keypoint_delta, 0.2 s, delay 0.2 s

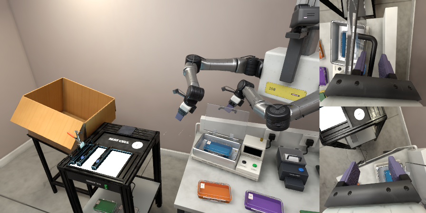R 109 585 1014, -34 88 34, 53 -12 84, 74. L 425 641 1158, -44 89 8, 51 18 84, 34. Base. Camera 902, -1 47 88, 100 3 0

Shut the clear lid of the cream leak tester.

R500500500500501499500501499 L498503499482494472517506530 B500500500
